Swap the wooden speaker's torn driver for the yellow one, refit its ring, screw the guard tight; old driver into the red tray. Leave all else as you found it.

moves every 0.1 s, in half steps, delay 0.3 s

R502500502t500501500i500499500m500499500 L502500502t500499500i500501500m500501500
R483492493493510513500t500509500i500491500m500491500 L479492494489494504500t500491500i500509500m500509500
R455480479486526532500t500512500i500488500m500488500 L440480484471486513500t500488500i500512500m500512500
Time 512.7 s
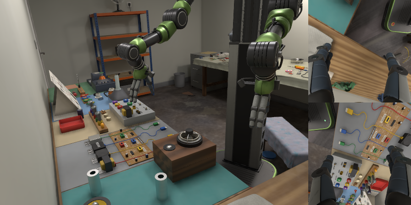C520 R477586514500600500440500420126t500425646i512574647m488574647e525500557 L585584428500600500560500580126t500575645i512426647m488426647e621497479

R436466475476546548500t500511500i500489500m500489500 L407468486453476519500t500489500i500511500m500511500
R430458484471562555500t500510499i500490499m500490499 L391462505446470524500t500489500i500511500m500511500
R442456505469576555500t500511500i500489500m500489500 L395462538449462529500t500489500i500511500m500511500
R460458529465588552500t500511500i500489500m500489500 L406464575457456532500t500489500i500511500m500511500
R486462552465598544500t500512500i500488500m500488500 L429472612467450534500t500489500i500511500m500511500
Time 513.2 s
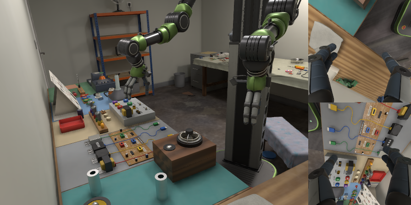C520 R470583511482598494429482431107t500437646i512561647m488561647e527504560 L575581425494598483553517583107t500563646i512438647m488438647e621501484

R512470576464604536500t500511500i500489500m500489500 L449478643477446536500t500498500i500502500m500502500
R541478594464610526500t500511500i500489500m500489500 L476484673487444536500t500492500i500506500m500506500
R568486607464614515500t500511500i500488500m500488500 L498490693499442535500t500499500i500501500m500501500
R594494614462616505500t500512500i500488500m500488500 L528498711510442531500t500493500i500505500m500505500
R615502619462616495500t500512500i500488500m500488500 L552508722522442525500t500500499i500500499m500500499
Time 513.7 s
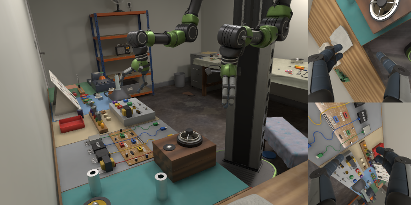C520 R463574519446584498416446494074t500454646i512545647m488545647e541519575 L558574444484587454516548586082t500550646i512451647m488451647e628518507

R634508614464614485500t500503499i500498499m500498499 L577514727531444518500t500495500i500504500m500504500
R648510605466612477500t500508498i500494499m500494499 L598516725538446512500t500502500i500499500m500499500
R655502592465608471500t500503500i500498500m500498500 L614516718544448503500
R656490576466602467500t500508499i500494499m500494499 L626516708548452495500i500499500m500499500
R648466558464592466500t500500501i500498501m500498501 L627500690548456493500
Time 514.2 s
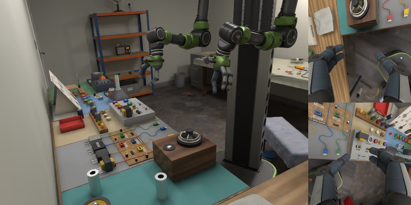C520 R482573540451585517439452563046t500468646i512531647m488531647e564530596 L564574483486588455475540588073t500545645i512454646m488454646e652530533

R635442539461584468500t500504499i500496499m500496499 L620478668546460495500
R617426525461572472500t500498501i500501501m500501501 L604452643542464496500
R603422514462562474500i500501500m500501500 L588436621537470499500
R574438508471544480500t500497501 L563442586527478499500
R542464502484526489500 L535464550
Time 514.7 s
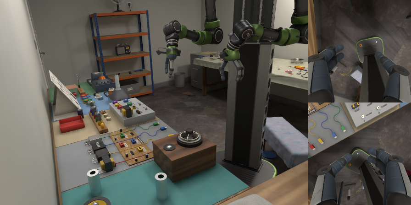C520 R514570555485598516492482598037t500473645i512527646m488527646e587529615 L589575526498598482445514582075t500547646i512454647m488454647e682528544

hold
hold
L498502500502500500500
hold
hold
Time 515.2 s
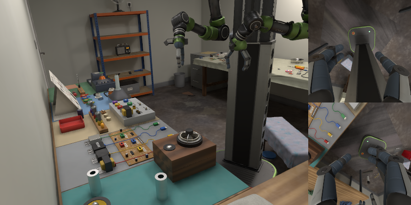C520 R529558557500600500522500598040t500471646i512528646m488528646e599526623 L602565543500600499433501575075t500547646i512454647m488454647e697524544

hold
hold
R500504500 L500504500
L500506500
hold
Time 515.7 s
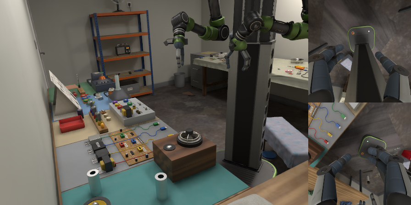C520 R529558556500600500522500598040t500471646i512528646m488528646e599526623 L602565543500600500433500575075t500547646i512454647m488454647e697524545

L500504500
hold
R500502502
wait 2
B505500500
B512500501
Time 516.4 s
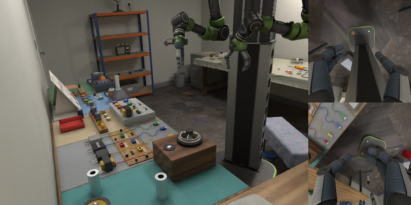C520 R529558556500600500522500598040t500471646i512528646m488528646e599526623 L602565543500600500433500575075t500547646i512454647m488454647e697524545

B521500501
B528501502
B536501502
B543501503
B550501503
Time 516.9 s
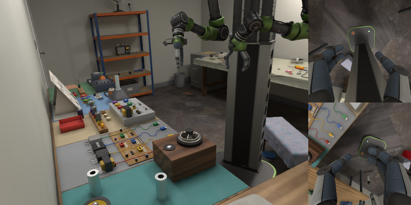C520 R526558554500600500521500598040t500471646i512528646m488528646e596526620 L600565540500600500433500574075t500547646i512454647m488454647e695524542

B555501503
R498504498 B559501503
B563501503
B566502504
B567502504
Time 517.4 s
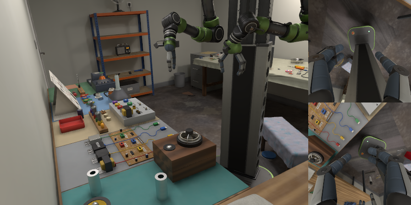C520 R513558534500600500521500598040t500471646i512528646m488528646e583526601 L587565521500600500433500574075t500547646i512454647m488454647e682524524

B567502504
B567501504
B566501504
B564501504
B561501503
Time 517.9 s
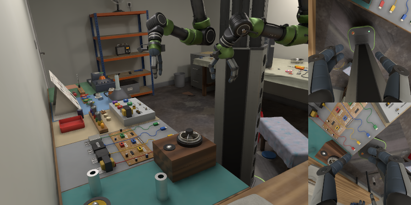C520 R496558508500600500519500598040t500471646i512528646m488528646e563526573 L570565496500600500432500573075t500547646i512454647m488454647e664524497

B556501503
B550501503
B544501503
B538501502
B530501502
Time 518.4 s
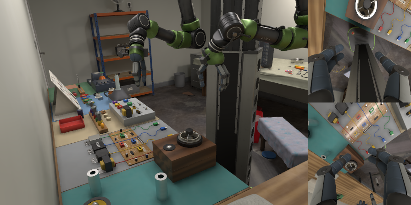C520 R476558477500600500518500598040t500471646i512528646m488528646e545526546 L550565466500600500431500572075t500547646i512454647m488454647e646524471

B522501501
B514500501
hold
hold
hold
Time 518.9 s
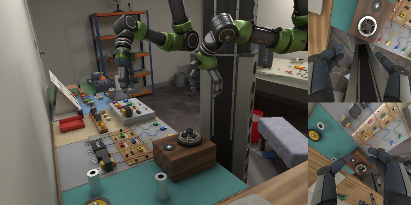C520 R466559461500600500517500599040t500471646i512528646m488528646e535525531 L541566451501600500430500571075t500547646i512454647m488454647e636524457

hold
hold
hold
hold
hold
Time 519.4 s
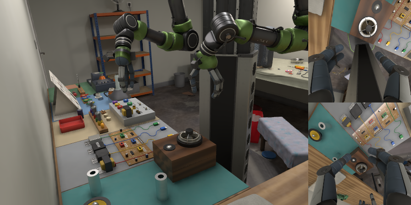C520 R467558460500600500517500599040t500471646i512528646m488528646e534525530 L541565450500600500430500571075t500547646i512454647m488454647e636523456

hold
hold
hold
hold
hold
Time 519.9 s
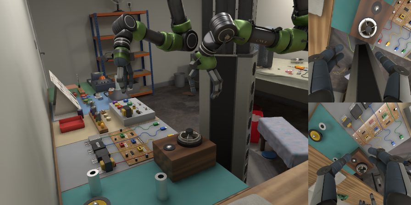C520 R466558460500600500517500599040t500471646i512528646m488528646e534525530 L540565449500600500430500571075t500547646i512454647m488454647e636523456

R504504501 L502506500
R504516501e497518495 L504518501e494518499
R504534501e497536495 L506534501e494536499
R504554501e497552495 L504554501e496552499
R502566500e498556498 L504566501e496556499
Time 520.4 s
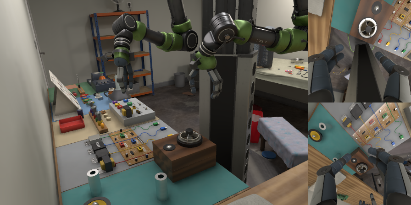C520 R465559460500600500517500599040t500471646i512528646m488528646e534525530 L540565449500600500430500571075t500547646i512454647m488454647e636524456

R502566500e500556498 L502568500e496556499
R504562501e498554498 L504562501e496556499
R504554501e496556497 L504556501e494556499
R504552501e497556495 L504552501e494556499
R504550501e495556495 L502550500e492556498
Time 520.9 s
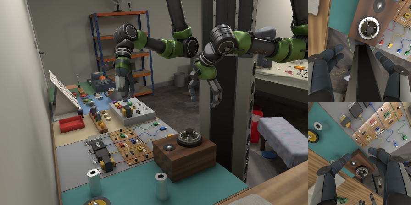C520 R466569460500600500517500599040t500471646i512528646m488528646e534534530 L540576449500600500430500571075t500547646i512454647m488454647e636532456

R504542501e493556493 L502542500e492556498
Re493542493 L502528500e492542498
hold
R502502500
hold
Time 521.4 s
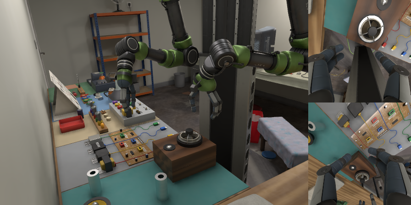C520 R466580460500600500517500599040t500471646i512528646m488528646e534545530 L540586449500600500430500571075t500547646i512454647m488454647e636543456

hold
L503512495
L505524487
L507548475
L507566465
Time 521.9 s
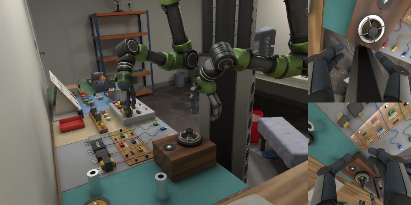C520 R466581460500600500517500599040t500471646i512528646m488528646e534548530 L540588449500600500430500571075t500547646i512454647m488454647e636546456

L508576469
L506574479
L504562491
L502548498
L496530507
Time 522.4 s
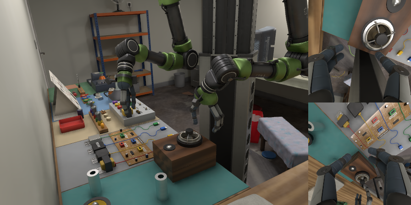C520 R466581460500600500517500599040t500471646i512528646m488528646e534548530 L540597444500600500430500571075t500547646i512454647m488454647e635546459

L488516518
L475506524
L463504523
L447502512
R502502500 L438502496t500507500
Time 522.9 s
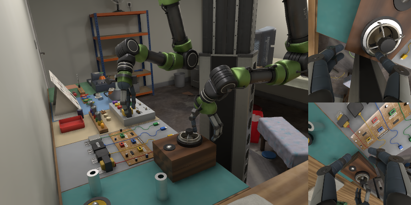C520 R466581460500600500517500599040t500471646i512528646m488528646e534548530 L539606445500600500430500571075t500547646i512454647m488454647e634546459

L442502474t500506500
L454500454
L479500441t500504500
L503500435
L528500440t500502499
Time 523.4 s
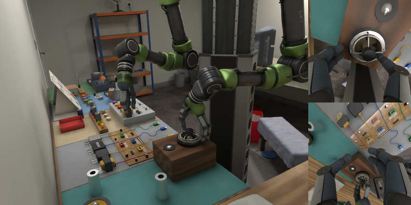C520 R466581460500600500517500599040t500471646i512528646m488528646e534548530 L530606446500600500430500572075t500547646i512454647m488454647e626550454

L546500452
L562500476t500497500
L569500499t500496500
L564500527t500495500
L552502547t500495500
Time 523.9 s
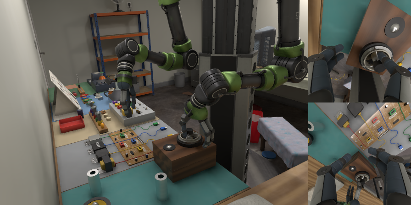C520 R466581460500600500517500599040t500471646i512528646m488528646e534548530 L531606433500600500430500572081t500552645i512454647m488454647e621551457

L528502563t500496500
L505502568
L476502560
L456502546
L440500523t500502501
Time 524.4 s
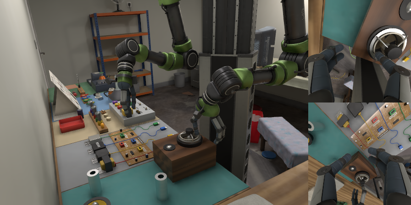C520 R466581460500600500517500599040t500471646i512528646m488528646e534548530 L541606440500600500430500571074t500545645i512454647m488454647e632547462

L436500502t500503501
L442500474t500504501
L456500455t500504500
L479500439
L503500435t500502500
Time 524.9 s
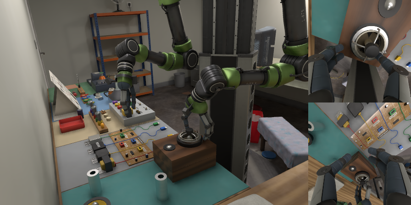C520 R466581460500600500517500599040t500471646i512528646m488528646e534548530 L531606446500600500430500572073t500545646i512454647m488454647e629549455

L530500443t500501500
L550500455t500499500
L563500478
L569502501t500497500
L562502527t500496500
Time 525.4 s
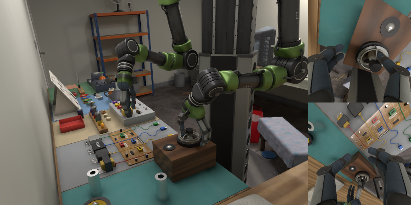C520 R466581460500600500517500599040t500471646i512528646m488528646e534548530 L528606435500600501430500571079t500550646i512454647m488454647e620551456

L550502547t500496500
L526502562t500497500
L503502568
L476502560
L456502546
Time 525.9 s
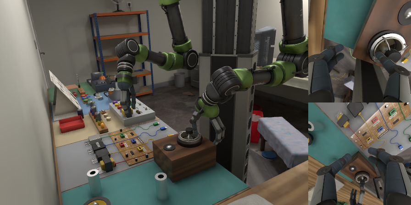C520 R466581460500600500517500599040t500471646i512528646m488528646e534548530 L540605437500600500430500571075t500547646i512454647m488454647e629548462

L440500523t500502500
L436500502t500503499
L442500474t500504499
L456500453
L479500439t500504500
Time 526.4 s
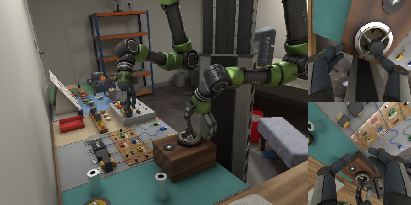C520 R466581460500600500517500599040t500471646i512528646m488528646e534548530 L533605447500600500430500571072t500544646i512454647m488454647e631548455

L503500433
L530500443
L550500455
L565500478t500498501
L569502501t500496501
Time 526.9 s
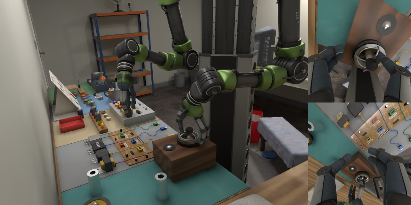C520 R466581460500600500517500599040t500471646i512528646m488528646e534548530 L527605437500600501430500572078t500550645i512454647m488454647e621551455

L564502529
L550502549t500495500
L526502562t500497500
L503502566t500498500
L476502558
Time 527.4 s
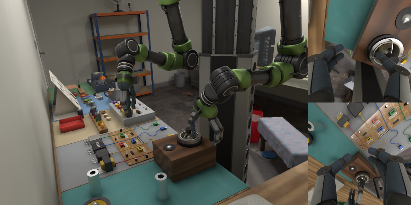C520 R466581460500600500517500599040t500471646i512528646m488528646e534548530 L537605434500600500430500571077t500549646i512454647m488454647e627548462

L454502546
L438500522t500502500
L436500502t500503500
L446500483t500503500
L462502476
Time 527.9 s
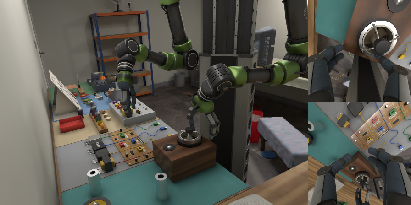C520 R466581460500600500517500599040t500471646i512528646m488528646e534548530 L537605445500600500430500571072t500544646i512454647m488454647e633547457

L480502478
L491500484
L500498502
L504494519
L500486533495500497500
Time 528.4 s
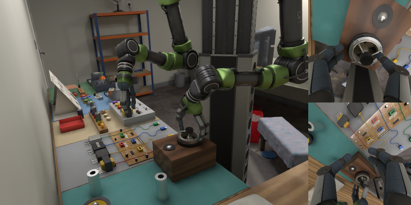C520 R466581460500600500517500599040t500471646i512528646m488528646e534548530 L526605443500600500430500571075t500547646i512454647m488454647e623550454

L493480533491500494500
L491482525
L495492513497500495500
L499498506
hold
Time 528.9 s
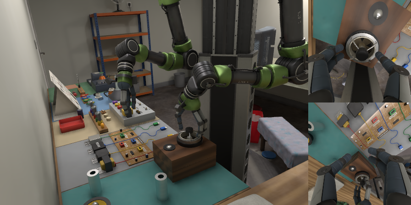C520 R466581460500600500517500599040t500471646i512528646m488528646e534548530 L526602447502600497430504571076t500547646i512454647m488454647e623551452

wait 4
L504502499
hold
hold
hold
Lt500497500i500504500m500504500
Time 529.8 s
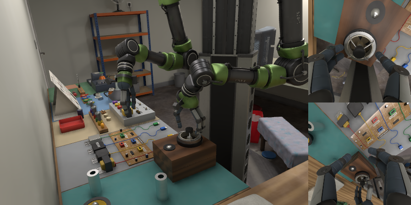C520 R466581460500600500517500599040t500471646i512528646m488528646e534548530 L525601448504600496430505571076t500547646i512454647m488454647e621551451

L502502500t500489500i500512500m500512500
Lt500489500i500512500m500512500
Lt500488500i500512500m500512500
Lt500488500i500512500m500512500
Lt500488500i500512500m500512500
Lt500487500i500512500m500512500
